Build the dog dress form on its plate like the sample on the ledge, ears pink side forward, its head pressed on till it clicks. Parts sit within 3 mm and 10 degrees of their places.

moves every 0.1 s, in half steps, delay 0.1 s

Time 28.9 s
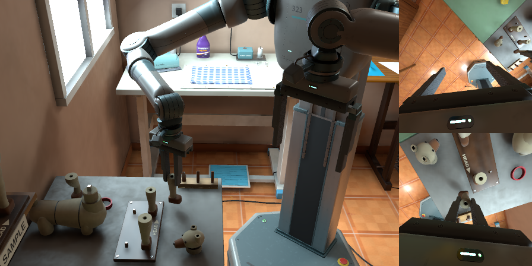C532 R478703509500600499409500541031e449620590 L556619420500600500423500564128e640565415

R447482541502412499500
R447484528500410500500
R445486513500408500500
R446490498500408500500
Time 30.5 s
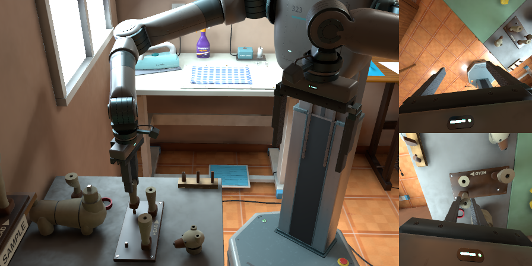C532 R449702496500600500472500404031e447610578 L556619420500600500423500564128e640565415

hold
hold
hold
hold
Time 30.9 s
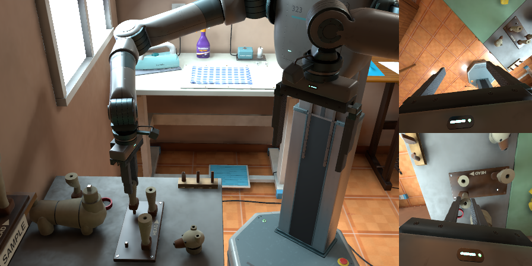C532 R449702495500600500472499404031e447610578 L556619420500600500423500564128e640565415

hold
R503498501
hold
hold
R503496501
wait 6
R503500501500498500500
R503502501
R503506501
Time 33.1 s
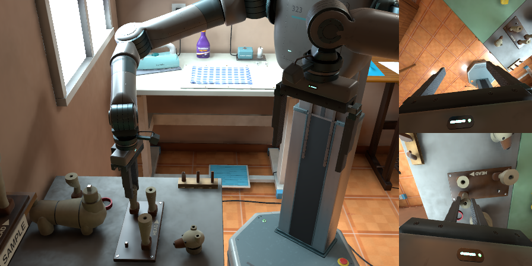C532 R449707495500600499473499404031e448613577 L556619420500600500423500564128e640565415

R503512501
hold
R501504502
hold
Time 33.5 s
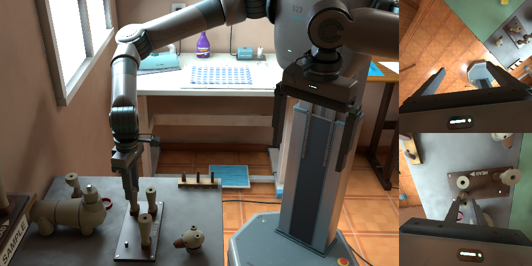C532 R450708495500600500473500404031e448613576 L556619420500600500423500564128e640565415

hold
R501498502
hold
hold
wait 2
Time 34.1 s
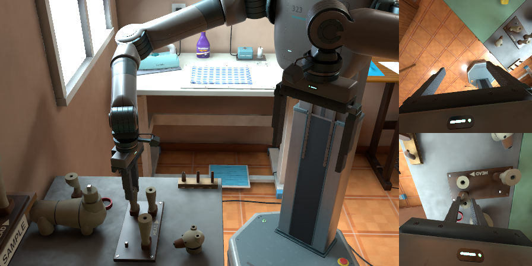C532 R449708495500600500473500404031e448613577 L556619420500600500423500564128e640565415

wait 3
R501498502500500500513
hold
hold
R503490501
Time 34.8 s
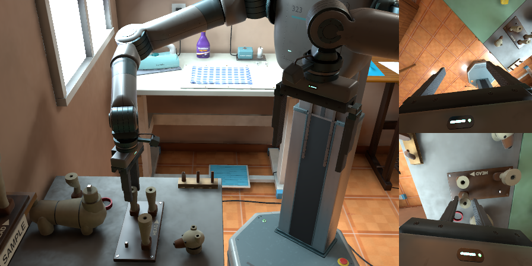C532 R449708495500600500473500404044e448613577 L556619420500600500423500564128e640565415

R503478501
R496456505
R483434510500498500500
R453428522500496500500
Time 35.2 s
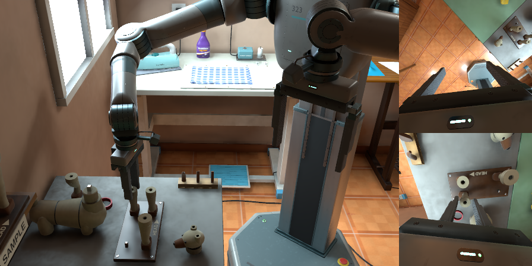C532 R449704495500600499473499404044e447610578 L556619420500600500423500564128e640565415

R416436534500496500514
R386456546500494500500
R369474553500494500500
R363490554500494500500
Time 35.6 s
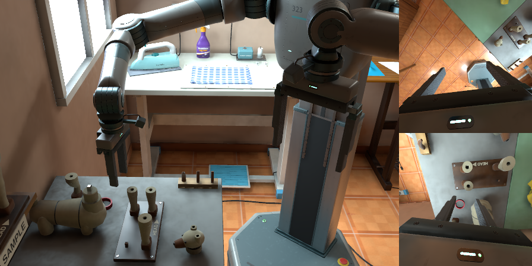C532 R437694500500600499476499403058e445606583 L556619420500600500423500564128e640565415

R363500554500494500500
R368510551501494502500
R377518551501494502500
R399522541501494502500
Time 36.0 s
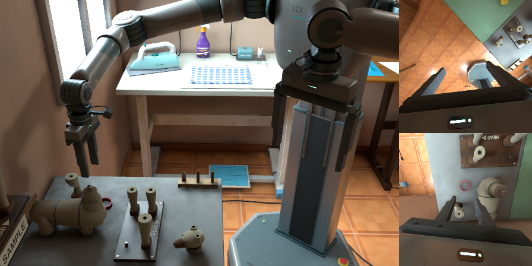C532 R410695510501600500480500402058e445605585 L556619420500600500423500564128e640565415

R425522531
R457520517
R478516510
R491510505
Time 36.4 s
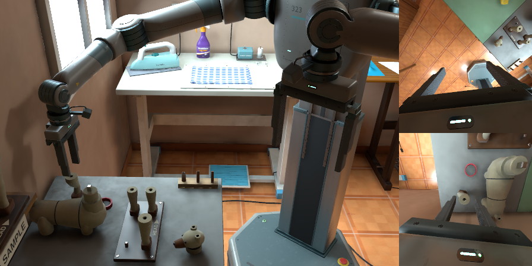C532 R397699515501600500482500402058e446607582 L556619420500600500423500564128e640565415

R499504503
hold
hold
hold
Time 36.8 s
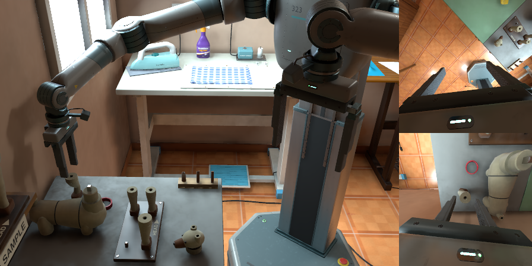C532 R396700516500600500482500402058e446608581 L556619420500600500423500564128e640565415

hold
hold
R504496500
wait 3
R501508502
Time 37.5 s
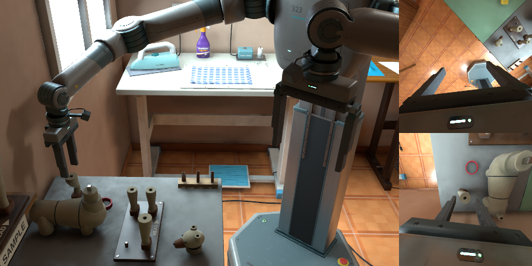C532 R397700516500600500482500402058e446608581 L556619420500600500423500564128e640565415

R501520502
R503540501
R503552501
R502548503
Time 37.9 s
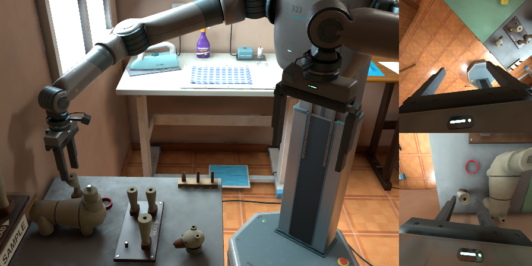C532 R396706516501600500482500402058e447611579 L556619420500600500423500564128e640565415

R504534502
R503516501
R504506502501498502473
hold
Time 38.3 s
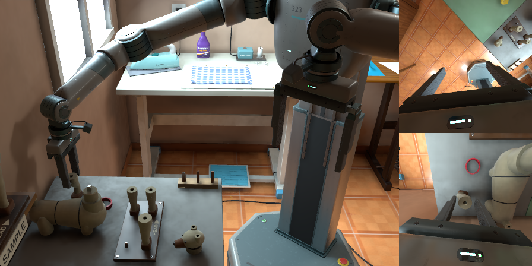C532 R396711516500600500482500402053e448614577 L556619420500600500423500564128e640565415

hold
hold
R503494501
R503480501500502500500
R507464501500506500500
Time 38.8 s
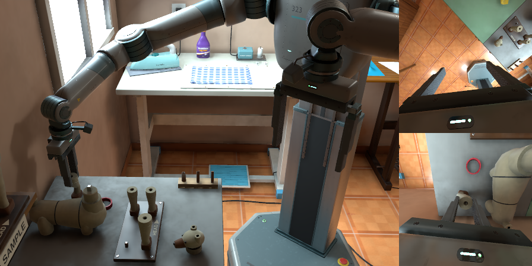C532 R397711516500600501483501401039e448613578 L556619420500600500423500564128e640565415

R520444495498522501500
R540430489500540500500
R556428482500558500500
R568436478499570498500
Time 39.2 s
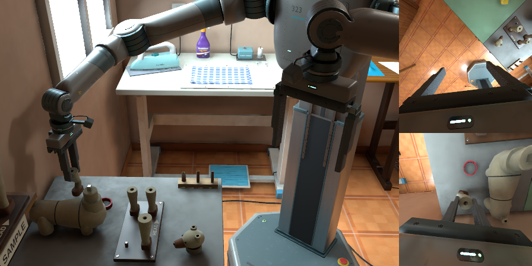C532 R400701514499600500468500405039e446608583 L556619420500600500423500564128e640565415

R570448474499578498500
R570456470499582498500e496480500
R569462468500584500500
R568466466500584500500
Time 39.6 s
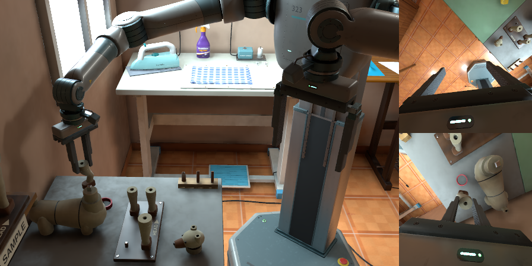C532 R412693509500600500429500430039e445604586 L556619420500600500423500564128e640565415

R566472463500586500500
R564476459499586498500
R561478457499586498500
R560480455500586500500
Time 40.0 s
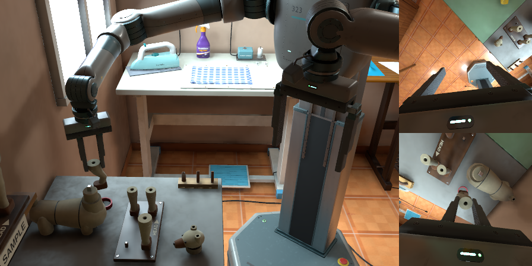C532 R422689504500600500405500468039e445603584 L556619420500600500423500564128e640565415

R558484451500586500500
R554486449500586500500
R552490445500586500500
R549494445500586500500
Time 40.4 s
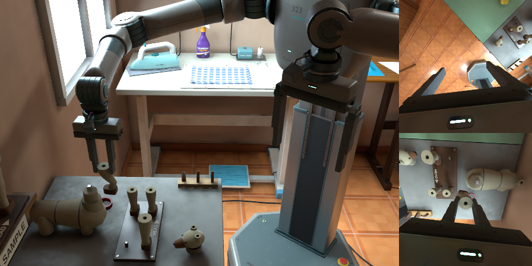C532 R433686494500600500403500526039e446604576 L556619420500600500423500564128e640565415

R547498441500586500500
R544502440498586501500
R541506438498586501500
R540512436498586501500
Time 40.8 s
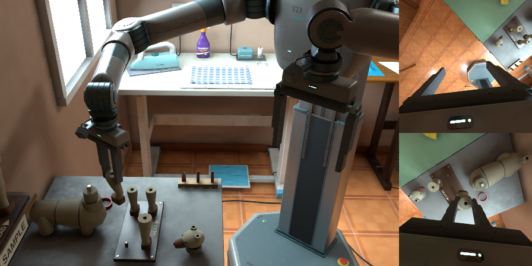C532 R440686483500600500429500571039e449607567 L556619420500600500423500564128e640565415

R536518434500584500500
R533528433500582500500e537520419
R528540436501576502500
R523552443499566503500
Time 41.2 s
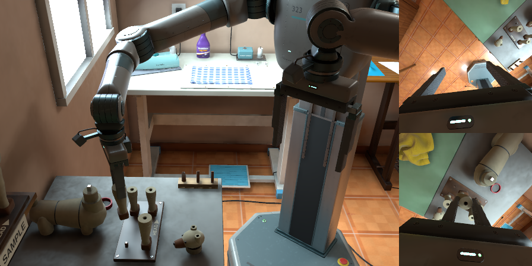C532 R446690471501600501472500596039e455610554 L556619420500600500423500564128e640564415

R517554461498548501500
R511548478498528501500
R504534491498514501500
R502522499
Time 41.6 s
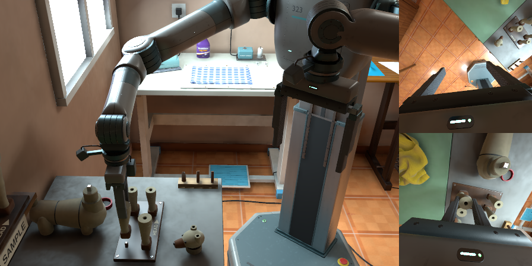C532 R449699464500600500500500600039e460615548 L556619420500600500423500564128e641564415

hold
hold
R501498502
hold
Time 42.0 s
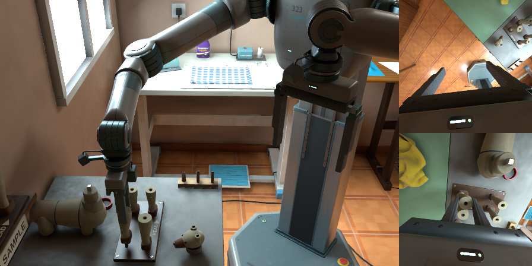C532 R449702464500600500501500600039e460616547 L556619420500600500423500564128e641564415

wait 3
R500498504
hold
hold
R499498503
hold
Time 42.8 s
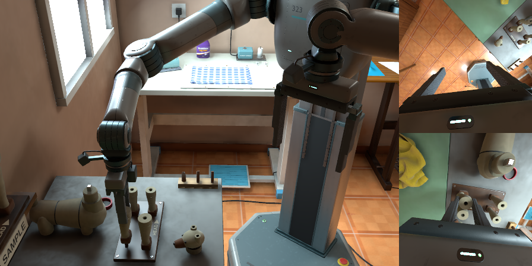C532 R449702464500600500501500600039e460616547 L556619420500600500423500564128e641564415

hold
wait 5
R502500503499502498500
R504504502
R502508503
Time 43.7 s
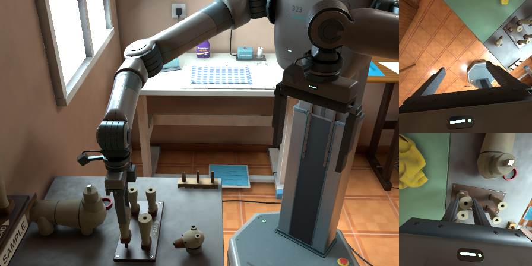C532 R449702464500600500501500600039e460616548 L556619420500600500423500564128e641564415

R501510502
R501512502
R501512502
R501512502
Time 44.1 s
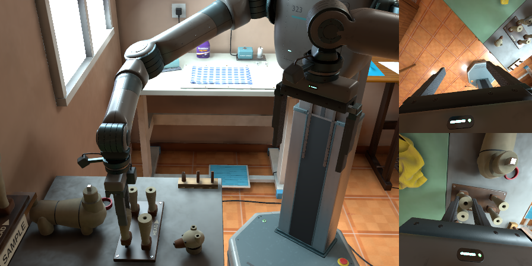C532 R449704464500600500502500600039e461617547 L556619420500600500423500564128e641564415

R502512503
R502512503
R502512503
R501512502
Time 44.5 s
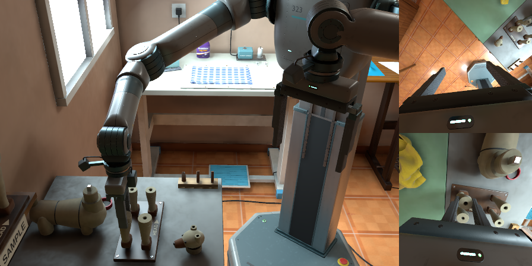C532 R449707464500600500502500600039e461619547 L556619420500600500423500564128e641564415

R501508502
hold
R502502503
hold
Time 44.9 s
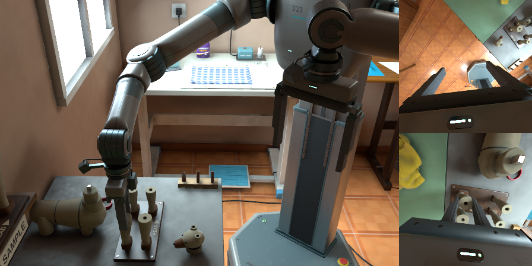C532 R449708464500600500502500600039e462619546 L557619420500600500423500564128e641564415

R502502503500500500490
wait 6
R501498502
hold
hold
hold
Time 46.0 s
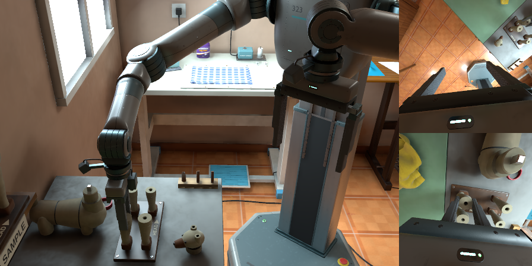C532 R449708464500600500502500600039e462619546 L556619420500600500423500564128e640564415

R502498503500500500513
hold
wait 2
R501494502498500501500
R501484502
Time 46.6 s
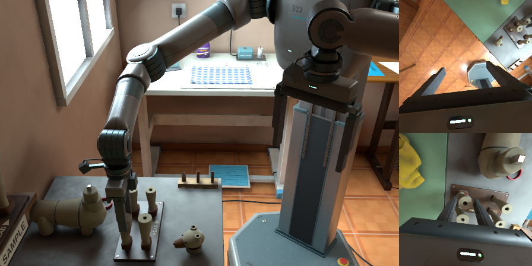C532 R449708464500600500502500600052e462619546 L556619420500600500423500564128e641564415

R498464504
R491432508497500499500
R474408515496500500500
R449400529491500500500
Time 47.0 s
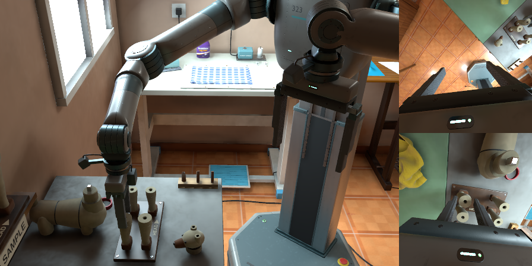C532 R448703465500600499502501600052e460617548 L556619420500600500423500564128e641564415

R425410542487500501540
R403428552484500500540
R390450557481500499540
R382472560481500499521
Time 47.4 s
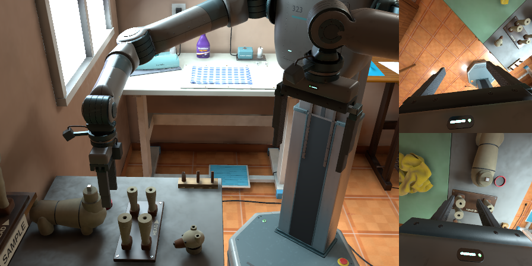C532 R434686472499600491502509600094e451608563 L556619420500600500423500564128e641564415

R382496560479500500500
R386522558479500500500
R399546553482502501500
R421566543487502501500
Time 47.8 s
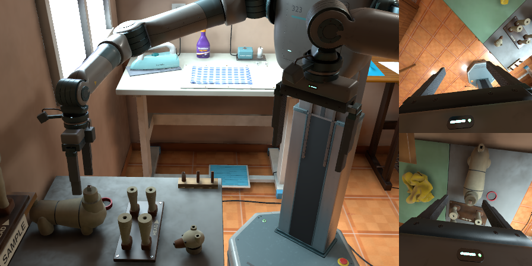C532 R414686482500598479502521598106e448610574 L556619420500600500423500564128e641564415

R446574530491500500500
R470564517494500501500
R489548509
R498528504
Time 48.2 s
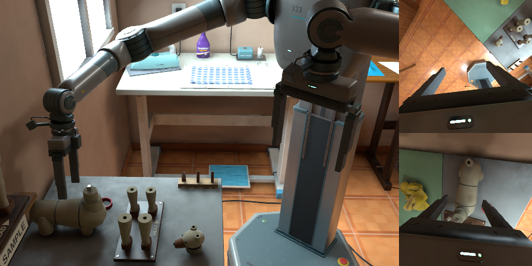C532 R404698486500596474502526596106e450615575 L556619420500600500423500564128e641564415

R501516502
hold
hold
hold
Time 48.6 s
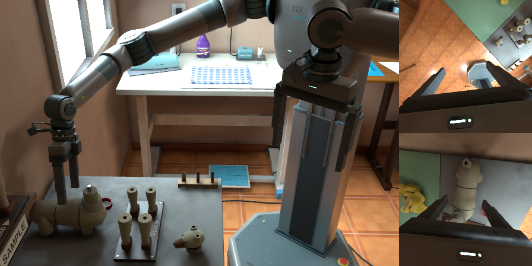C532 R404702487500596473502527596106e450617574 L556619420500600500423500564128e640564415

R504498502
hold
R503502501
R503510498
R505526493
R504546486
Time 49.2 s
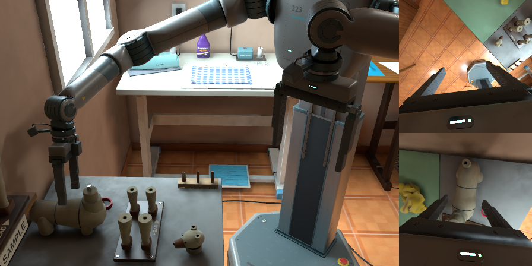C532 R404703486500596474502526596106e451618573 L556619420500600500423500564128e641564415

R504564482
R503570480
R502564483
R503548489
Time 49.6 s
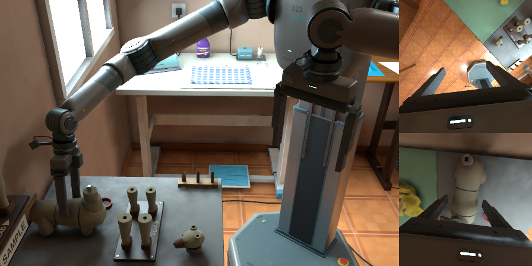C532 R404714483500596474502526596106e456623563 L556619420500600500423500564128e640564415

R504530495
R502512499
R503500501499500503471
hold
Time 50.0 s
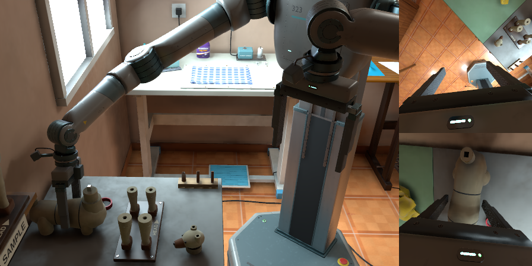C532 R404720481500596474502526596106e458625559 L556619420500600500423500564128e641564415

R502496503
hold
R502492503
R503480505
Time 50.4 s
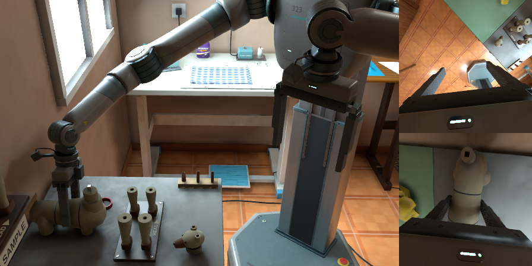C532 R404720481499596473502527596085e458625560 L556619420500600500423500564128e641564415

R506456506500498500500
R513422502500492500500
R524398502500482500500
R542388501499468498500
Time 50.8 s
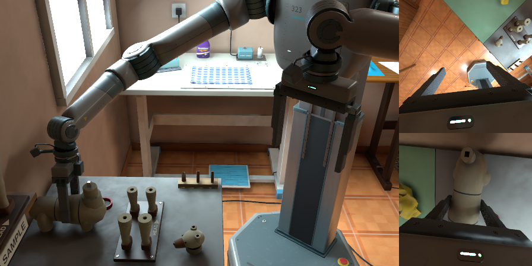C532 R405712482500596474499526596085e453621567 L556619420500600500423500564128e641564415

R558392502499456498500
R573406500499444498500
R581422500499436498500
R585440500499432498500
